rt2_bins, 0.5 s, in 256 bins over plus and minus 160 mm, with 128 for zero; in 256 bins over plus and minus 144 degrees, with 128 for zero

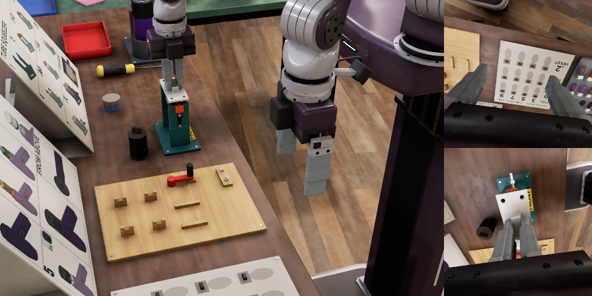R 435 -171 136, 0 0 -100, -100 1 0, 13. L 356 332 250, 0 0 -100, 0 100 0, 94. Base. Camera 664 967 767, -23 -79 -57, -96 29 0

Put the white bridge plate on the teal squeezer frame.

0 128 128 121 128 128 128 255 128 128 128 128 128 128 0 128 128 128
